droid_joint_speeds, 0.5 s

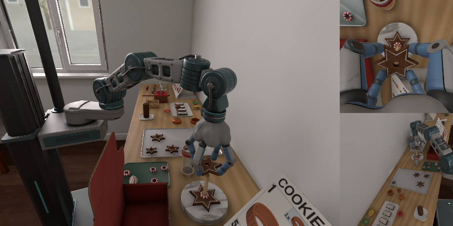R joints 26 35 53 45 0 82 0, 460 -525 169, -1 1 -100, 48 -88 -1, 71, tips 0 -45 157, 45 0 157, 0 45 157, -45 0 157. Torso joints 574. Base. Camera 190 -887 540, 33 85 -42, 94 -35 2

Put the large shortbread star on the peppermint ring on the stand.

[0.07, -0.08, 0.05, -0.08, 0.04, 0.02, -0.04, 0.65, 0.000, 0.000, 0.000, 0.000, 0.000, 0.000, 0.000, 0.000, 0.000, 0.000, 0.000, 0.000, 0.000, 0.000, 0.000, 0.000]
